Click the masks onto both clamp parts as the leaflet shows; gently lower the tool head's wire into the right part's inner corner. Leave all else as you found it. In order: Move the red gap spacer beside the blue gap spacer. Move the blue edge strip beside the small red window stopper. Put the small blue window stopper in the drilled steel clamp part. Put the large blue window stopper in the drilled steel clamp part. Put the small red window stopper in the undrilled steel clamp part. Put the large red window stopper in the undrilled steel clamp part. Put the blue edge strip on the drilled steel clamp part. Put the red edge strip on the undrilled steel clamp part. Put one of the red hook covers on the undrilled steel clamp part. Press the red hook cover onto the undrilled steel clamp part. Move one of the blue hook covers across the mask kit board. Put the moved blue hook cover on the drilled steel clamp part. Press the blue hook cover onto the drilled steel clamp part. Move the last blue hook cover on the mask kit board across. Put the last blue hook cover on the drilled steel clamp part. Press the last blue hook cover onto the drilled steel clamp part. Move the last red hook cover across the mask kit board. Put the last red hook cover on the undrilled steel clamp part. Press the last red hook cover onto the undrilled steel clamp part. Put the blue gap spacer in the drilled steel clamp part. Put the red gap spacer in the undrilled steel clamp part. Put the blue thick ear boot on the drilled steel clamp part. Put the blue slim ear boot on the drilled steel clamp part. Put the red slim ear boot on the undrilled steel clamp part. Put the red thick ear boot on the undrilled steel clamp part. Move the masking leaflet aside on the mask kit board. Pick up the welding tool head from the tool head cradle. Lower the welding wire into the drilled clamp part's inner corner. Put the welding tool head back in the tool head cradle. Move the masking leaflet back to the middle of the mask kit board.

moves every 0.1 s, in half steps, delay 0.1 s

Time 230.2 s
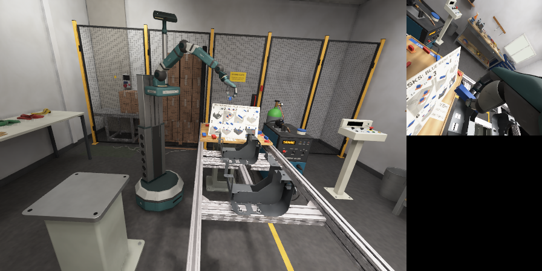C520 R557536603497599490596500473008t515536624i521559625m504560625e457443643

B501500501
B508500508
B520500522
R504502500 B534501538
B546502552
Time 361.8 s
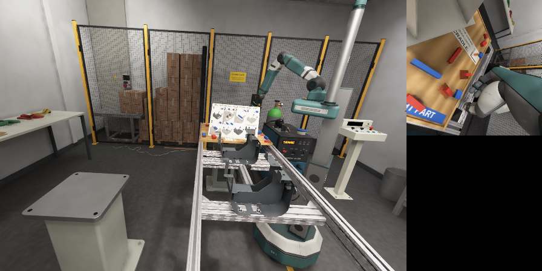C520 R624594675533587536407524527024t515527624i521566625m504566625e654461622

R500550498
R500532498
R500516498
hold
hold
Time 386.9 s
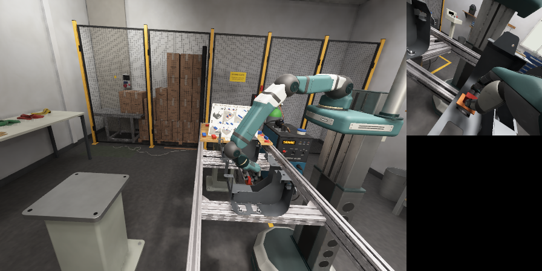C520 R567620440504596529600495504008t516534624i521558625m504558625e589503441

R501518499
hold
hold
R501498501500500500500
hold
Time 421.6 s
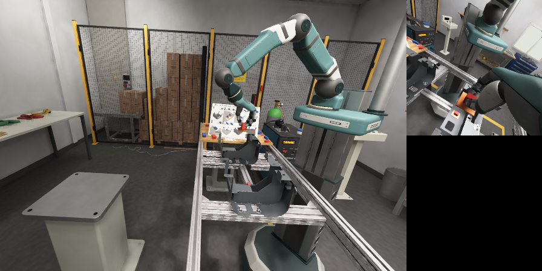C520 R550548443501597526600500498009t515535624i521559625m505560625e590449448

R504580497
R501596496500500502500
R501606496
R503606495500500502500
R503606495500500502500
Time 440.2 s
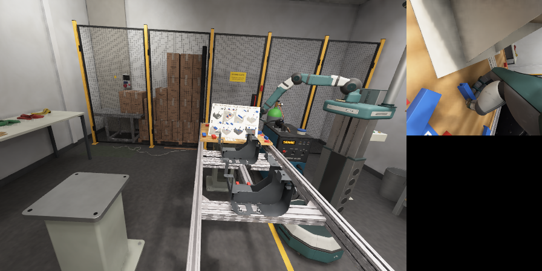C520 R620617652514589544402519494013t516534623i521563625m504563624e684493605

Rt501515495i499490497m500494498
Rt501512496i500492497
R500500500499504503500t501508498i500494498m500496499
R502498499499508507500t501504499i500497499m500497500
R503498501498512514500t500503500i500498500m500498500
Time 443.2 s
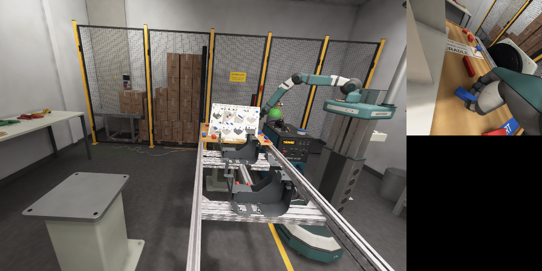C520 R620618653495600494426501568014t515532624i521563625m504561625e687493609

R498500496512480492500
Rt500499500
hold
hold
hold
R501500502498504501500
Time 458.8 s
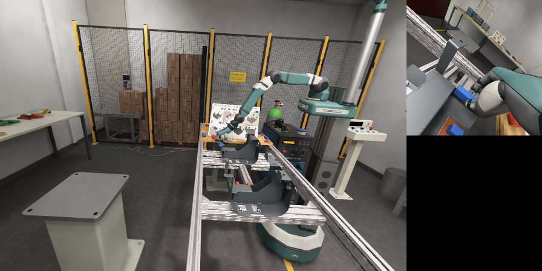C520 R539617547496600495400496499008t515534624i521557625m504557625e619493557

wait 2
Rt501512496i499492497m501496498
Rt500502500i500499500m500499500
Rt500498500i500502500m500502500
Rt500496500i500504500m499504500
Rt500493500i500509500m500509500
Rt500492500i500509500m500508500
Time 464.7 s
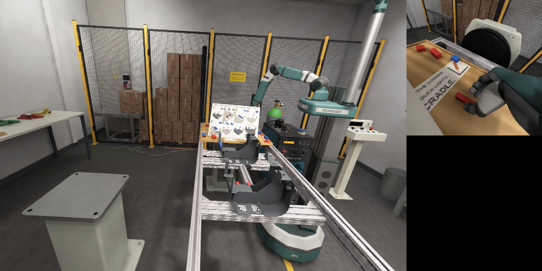C520 R593612661459588476488520597025t515527624i521567626m504567625e645480622

R502534501
R502522501502500501500
R500510500
R500504500
hold
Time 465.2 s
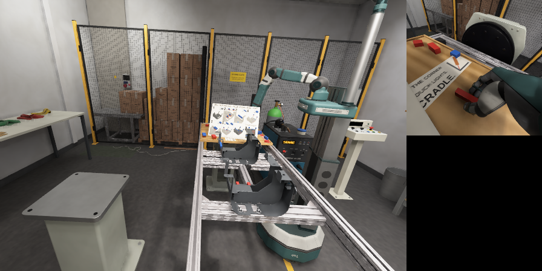C520 R593617661459588477487520597025t515527624i521567626m504566625e644484623

Rm501501500
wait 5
Rt501502500i500498500m500499500
Rt501508498i499494498m500497499
Rt502515496i499489497m500495498
R501500498t502519494i499488496m500494498
Rt500498501i500502501m500501501
Rt500502500i500497500m500500501
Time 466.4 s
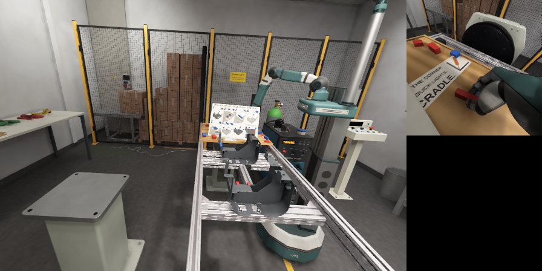C520 R593617661459588477487519597011t516536622i521561624m505563624e644485623

Rt501509497i500492497m500497499
Rt501512496
R498502499503496499500t501511497i500492498m500495499
R498500499507492500500t501508498i500494499m500497500
R499498497514486500500t501507498
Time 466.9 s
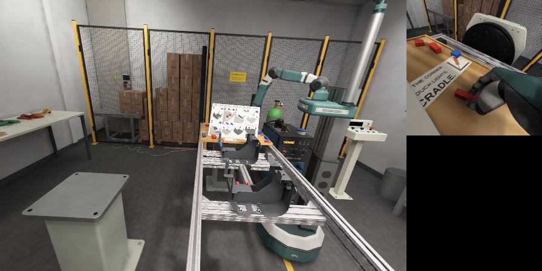C520 R593617661460589478485517597010t516536623i521560625m505562625e644485623

R499500497522482503500t501505499i500496499m500499500
R498500496524478500500t500502499i500498499
R498500496521476495500t500500501i500499499m500500499
R497500498516476487500t500499501
R497500498512474482500t500499500i499500500m500501500
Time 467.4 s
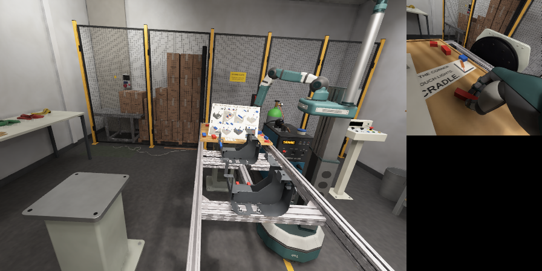C520 R593617661467593487465500594012t516534624i521561624m505562624e644486622

R494500498509474480500m500500501
R494500498509474480500
R496498499510474482500t500499500
R497498498511474483500
R497500498511472483500
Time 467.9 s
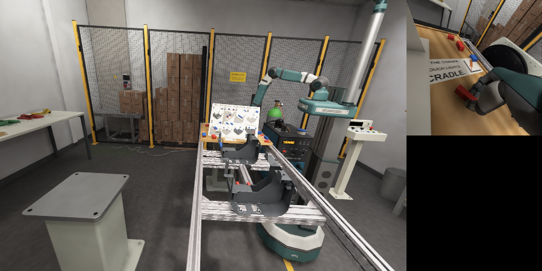C520 R593617660485598490445500584014t516533624i520561625m505562625e643484621

R497500498513472485500
R497500498513472485500i501500501
R497500498513472485500
R498502496513472487500t499500500
R498502496513474487500
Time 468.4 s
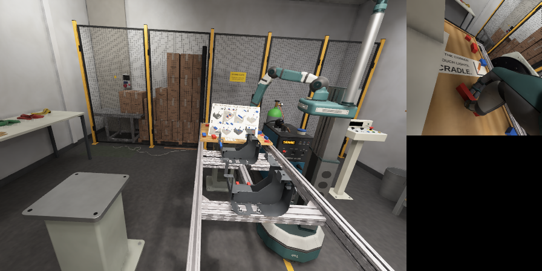C520 R593617660501600500425500567015t516532624i521562626m505562625e642484620

R498502496513472487500
R497500498513472487500
R497502498513472487500
R498502496513472487500
R499502497513474487500
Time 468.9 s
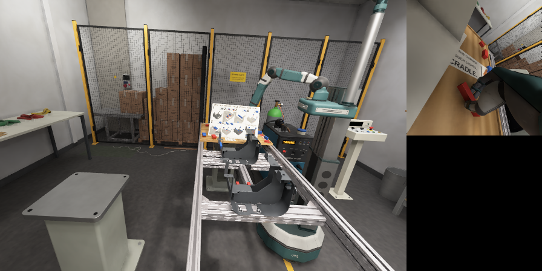C520 R593618660512598517410504543015t515532624i521562626m505562625e641484619

R499502497511478488500
R499500497503490495500
R500500500495510504500
R501500503488524511500
R502500504487528513500
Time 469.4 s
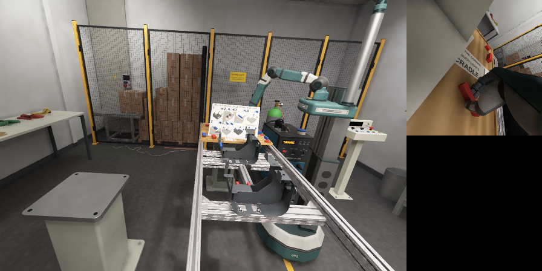C520 R593618660513598517409504542015t515531624i521562626m505562625e641484619

R502498504487528513500
R502498501487528513500i500501500m500501500
R502498501488526514500
R501500503488526514500t500499501i500502500
R501500503490522510500
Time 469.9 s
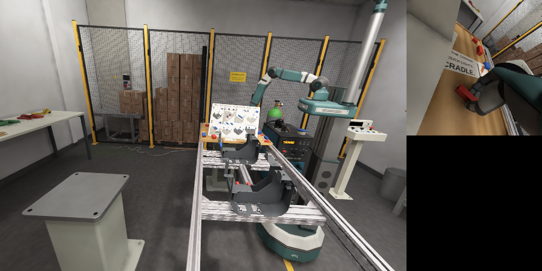C520 R593618660503600503423500563016t515532624i521562626m505563625e642484620

hold
hold
R500500500501496498500
R501500498505492496500
R501500498506490495500
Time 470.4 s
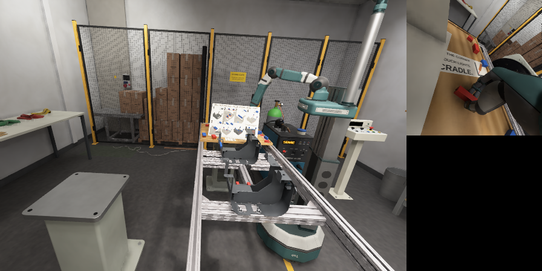C520 R593618660501600501424500565017t515531625i521563626m505563625e642484620

R500498500506490495500
R500498500505492496500
R501500498504494498500
hold
hold
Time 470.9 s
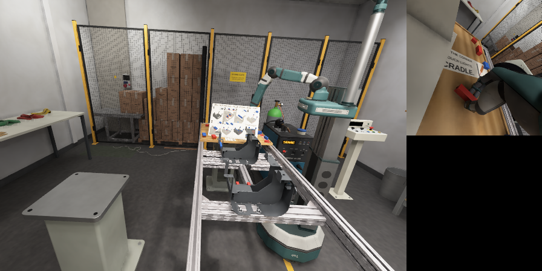C520 R593618660504600506420500560017t515531625i521563626m505563625e642484620

hold
Rt500507500i500494500m500495500
hold
Rt500507500i500493500m500495500
Rt500505498i499496498m500499499
R500500500t501512496i499492497m500497498
Rt502519492i499488495m500494497
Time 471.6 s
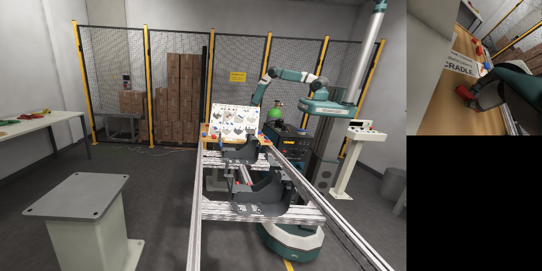C520 R593618660504600506420500560010t515534625i521559626m505560626e642484620

R500486500t503521492i499486495m500493497
R500462500
R513444516500504500500
R534434543500510500500m500493497
R552438562500516500500
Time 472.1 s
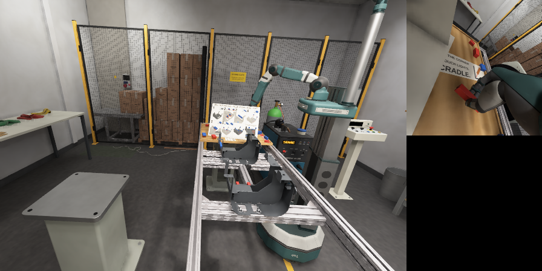C520 R594611661504600506420500560008t515536624i521559626m504560625e644478619

R561448573500518500500
R566456577500518500500
R569458576499518497500
R572458576499518497500
R576458573500520500500
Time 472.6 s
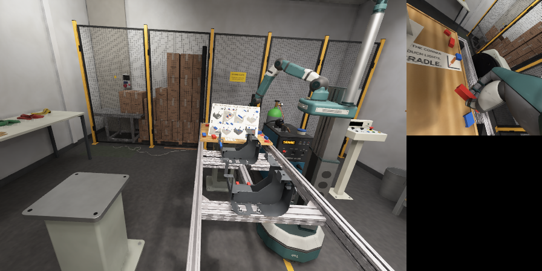C520 R612596682506600505432500573008t515536624i521559626m504559625e658465626

R579458568500520500500
R583458566500518500500
R584460565501518498500
R585458563500518500500
R587458557500518500500
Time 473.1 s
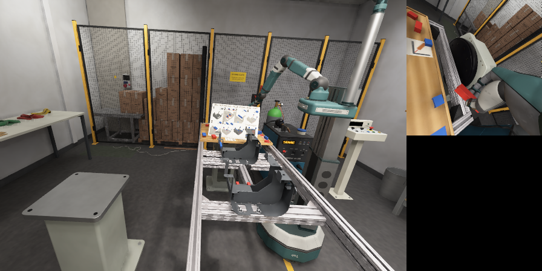C520 R631586697506600504445500583008t515536624i521559626m504559625e669460630

R591458555500518500500
R593460549500518500500
R594460547500518500500
R598460545501518498500
R597460542501518498500
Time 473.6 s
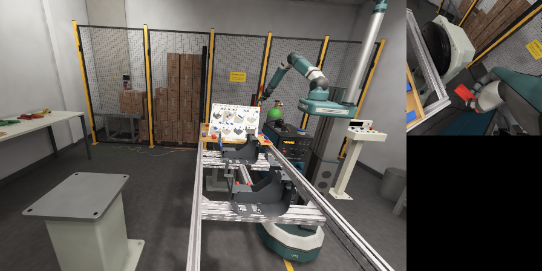C520 R657574712507600503462500592008t515536624i521559626m504559625e685453631

R599458539500518500500
R600460534500518500500
R601460530500518500500t501520493
R603460527500518500500
R604462522500518500500
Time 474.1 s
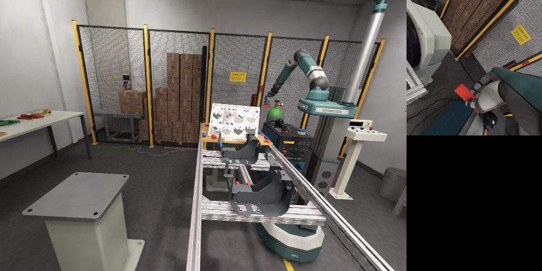C520 R683563721508600502478500598008t514536624i521559626m504560625e697449630

R603460519501518498500
R604460518501518498500
R606460514500518500500
R605460509498518499500
R606462504498516499500
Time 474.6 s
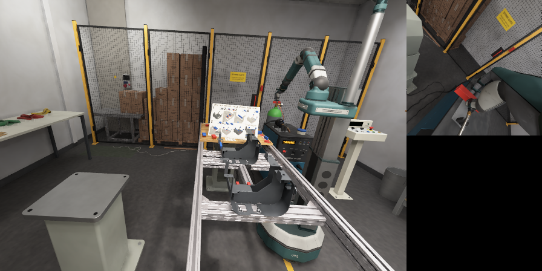C520 R710552726508600501495500600008t514536624i521559626m504560625e708445627

R607462500501518498500
R607460500501518498500
R598464499500516500500
R582472498500514500500
R556480499500508500500
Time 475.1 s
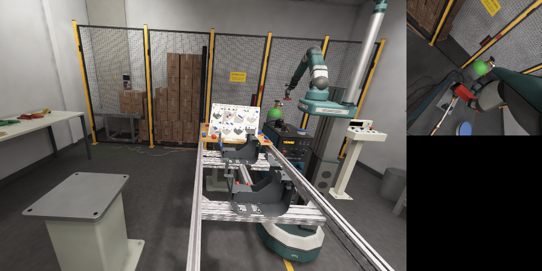C520 R734543726508600499509500600008t514536624i521559626m504560625e716443624

R527490499
hold
R503500499500500500500
hold
B500500501
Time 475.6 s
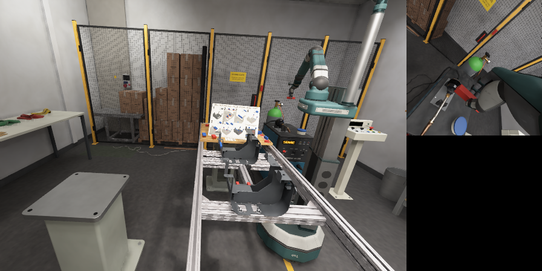C520 R741541726508600499513500599008t514536624i521559626m504560625e719443624

B500500506
R498500499 B500500512
Rt503520493 B500500519
B500500525
B500500531
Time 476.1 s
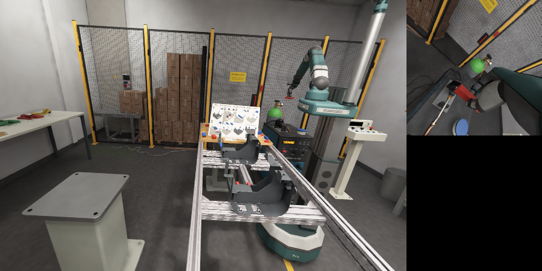C520 R734541727508600499509500600008t514536625i521559626m504560625e715443624

R498500499 B500500537
B500500543
B500500548
R499498501 B500500554
B500500558
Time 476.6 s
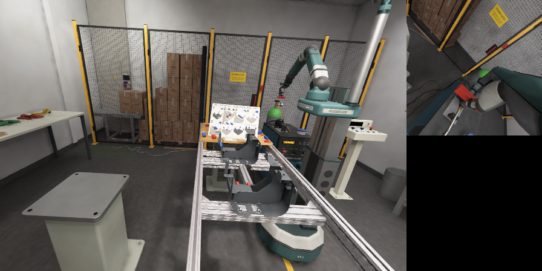C520 R708541727508600500494500600008t514536625i521559626m504560625e705443622

R499500499 B500500563
B500500567
B500500571
B500500574
B500500578
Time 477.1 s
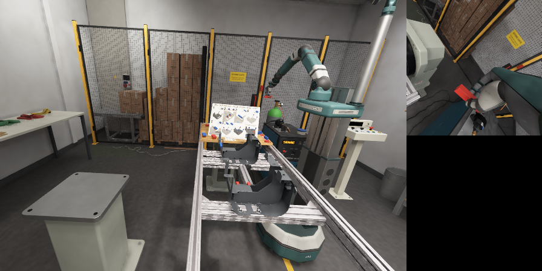C520 R672541721508600502472500596008t514536625i521559626m504560625e693443618

B500500581
R497498499 B500500582
B500500584
B500500585
B500500586
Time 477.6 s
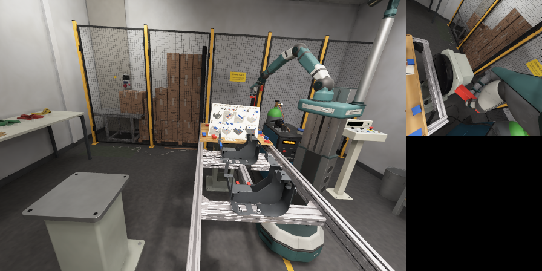C520 R622541697507600505442500581008t514536625i521559626m504560625e674443605

B500500587
B500500586
B500500585
B500500584
B500500582
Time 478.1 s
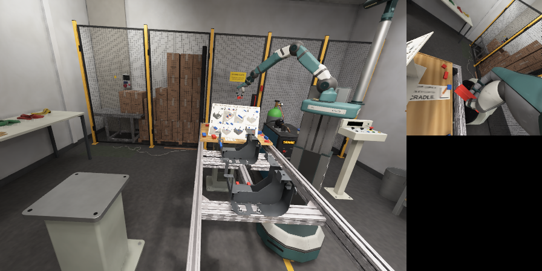C520 R586541663505600506421500561008t514536625i521559626m504560625e664443592

B500500580
B500500578
R500500500 B500500575
B500500571
B500500567
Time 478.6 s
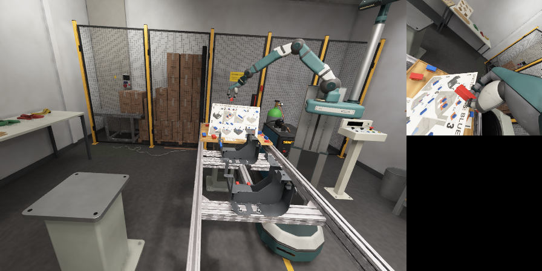C520 R561541616503600508406500533008t514536625i521559626m504560625e656443572

B500500563
R502500501 B500500559
B500500553
B500500548
B500500543
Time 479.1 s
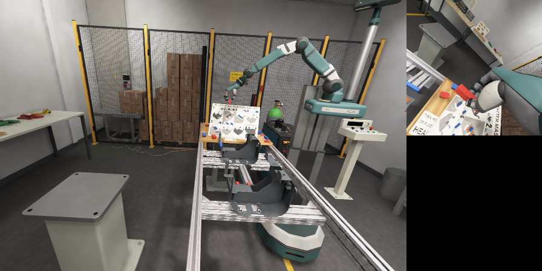C520 R553541580501600508401500511008t514536625i521559626m504560625e655443558

B500500537
B500500531
B500500525
R499498502 B500500519
B500500512
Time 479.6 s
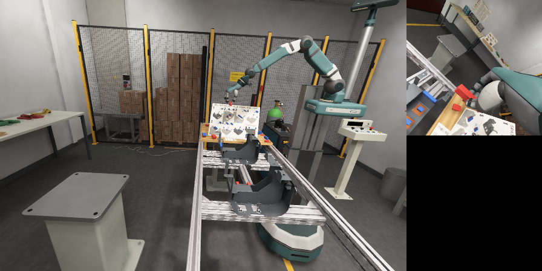C520 R551541559500600508400500499008t514536625i521559626m504560625e656443551

R501500501 B500500506
B503500501
B509500500
B517500499
B526500499
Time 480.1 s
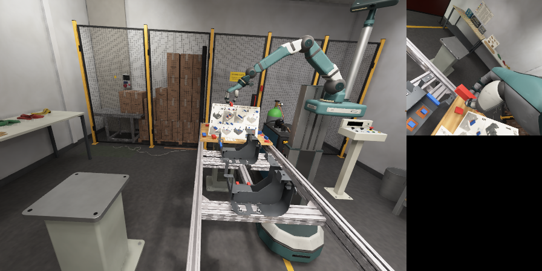C520 R551541555500600508400500497008t514536625i521559626m504560625e656443547

B534500499
B541500500
B547500500
B554500500
B559500499
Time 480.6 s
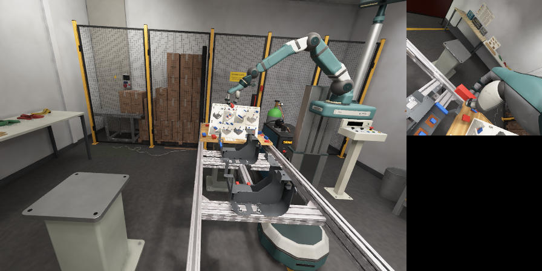C520 R550541537500600508400500498008t514536625i521559626m504560625e655443530

B564500499
B567500500
B569500500
B571500500
B571500499
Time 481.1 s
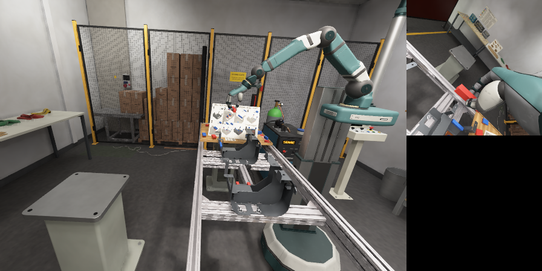C520 R547541499500600508400500498008t514536625i521559626m504560625e652443488

B571500499
B570500499
B568500500
B563500500
B558500500
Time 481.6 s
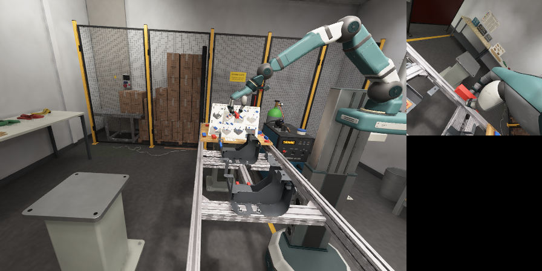C520 R545541461500600508400500498008t514536625i521559626m504560625e649443452

B554500500
B548500500
B542500500
B534500499
B526500499
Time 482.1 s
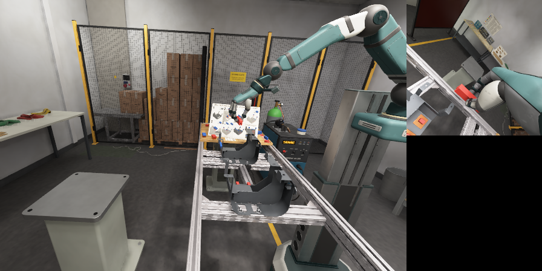C520 R543541435500600508400500498008t514536625i521559626m504560625e647443427

B518500500
B509500500
hold
hold
R499522504
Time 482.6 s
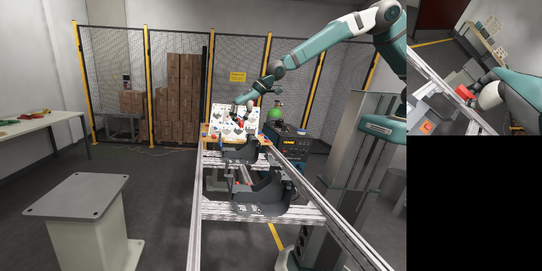C520 R543541429500600508400500498008t514536625i521559626m504560625e647443422

R499548501
R496574502
R495590506500502503500
R495598509
R495600506
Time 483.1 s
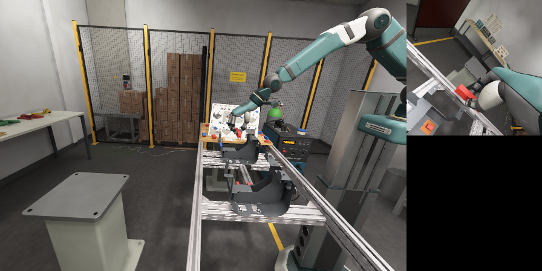C520 R542555430500600508400500499008t514536625i521559626m504560625e641450423

R496600504
R495598506500502503500
R495598506
R495598506
R496600507500502503500
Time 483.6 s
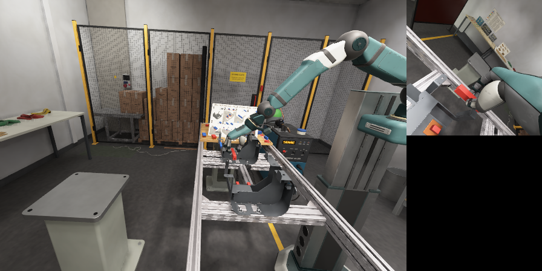C520 R540582432499600508400499500008t514536625i521559626m504560625e631467425

R496598510
R498584511
R499570513500502503500
R500550511
R502532510
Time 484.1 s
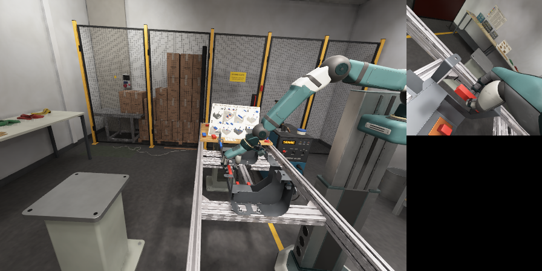C520 R539608435498600508400497502008t514536625i521559626m504560625e625489427

R502516504500500500500
hold
R500498500
hold
hold
hold
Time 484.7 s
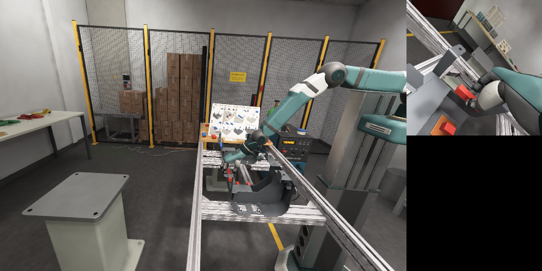C520 R539611436497600508400497502008t514536625i521559626m504560625e624490427

R500502500
R499506499499502501500
R500510497
R500510497
R500510500
R500510500
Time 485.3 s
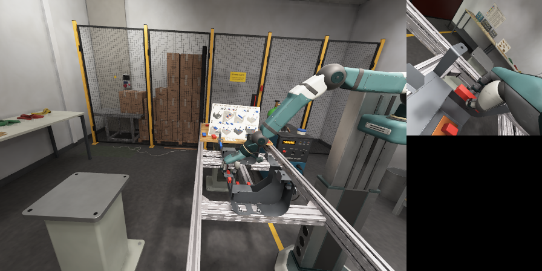C520 R539613435497600508400497503008t514536625i521559626m504560625e624493427

R500508500
R500504500
R500504500
R500508500
R501510499
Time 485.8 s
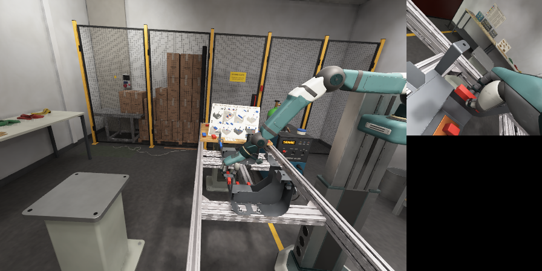C520 R539615435497600508400497503008t514536625i521559626m504560625e624495427

R503508500
R500506500
R500504500
R500504500
R500506500
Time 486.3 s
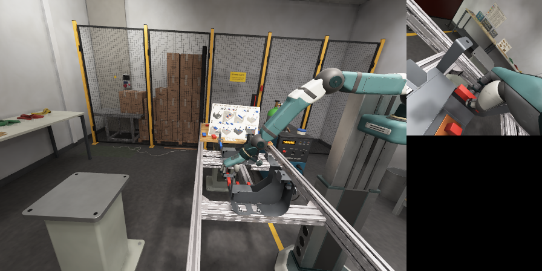C520 R539617435497600508400497503008t514536625i521559626m504560625e624496427

R500506500
R500506500
R500508500
R500510500
R500500500500500500500
